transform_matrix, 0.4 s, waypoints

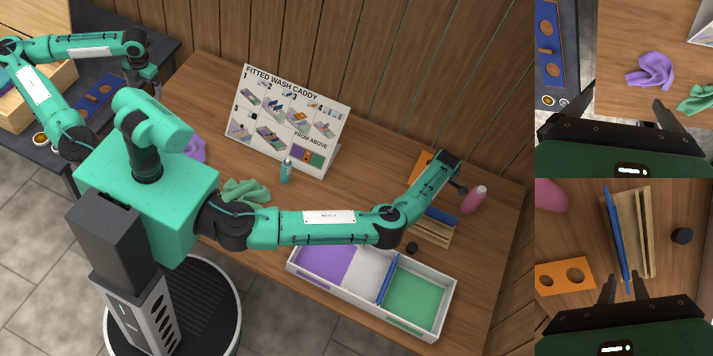R 622 -690 107, -1 0 -100, -100 2 1, 29. L 424 310 275, -1 0 -100, -1 -100 0, 110. Base. Camera -463 -546 1562, 51 21 -84, 47 -88 6
right matrix: -0.017 -1.000 -0.008 0.622 -1.000 0.017 0.000 -0.690 0.001 0.008 -1.000 0.107; gripper: 0.029
left matrix: 1.000 -0.009 -0.007 0.424 -0.009 -1.000 0.002 0.310 -0.007 -0.002 -1.000 0.275; gripper: 0.110
base: 0.000 0.000 0.000

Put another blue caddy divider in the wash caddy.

right matrix: 0.000 -1.000 -0.001 0.622 -1.000 0.000 -0.003 -0.688 0.003 0.001 -1.000 0.068
left matrix: 1.000 -0.008 -0.008 0.425 -0.008 -1.000 0.001 0.310 -0.008 -0.001 -1.000 0.275
